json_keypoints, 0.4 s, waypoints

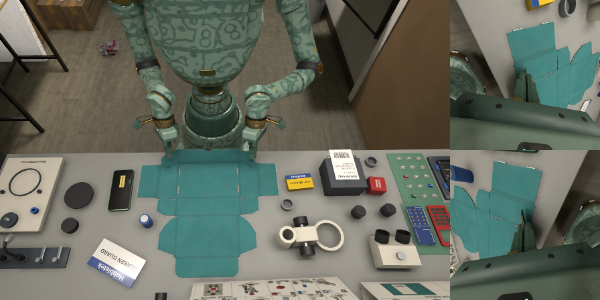R 414 -141 834, 42 -1 -91, -82 -44 -37, 2. L 428 153 836, 43 -3 -90, 80 -45 39, 2. Base. Camera 923 43 1683, -52 1 -85, 3 100 0
{"right": {"points": [364.1, -140.6, 943.0, 423.3, -136.5, 838.2, 405.5, -146.1, 830.0]}, "left": {"points": [376.4, 156.0, 944.4, 436.4, 147.7, 840.2, 419.0, 157.7, 831.7]}, "base": [0.0, 0.0, 0.000]}

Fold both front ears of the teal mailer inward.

{"right": {"points": [385.4, -124.6, 948.4, 439.0, -117.9, 840.8, 430.7, -135.9, 837.4]}, "left": {"points": [396.4, 130.0, 954.8, 450.7, 118.0, 848.0, 443.1, 136.2, 844.0]}, "base": [0.2, -0.2, 0.000]}
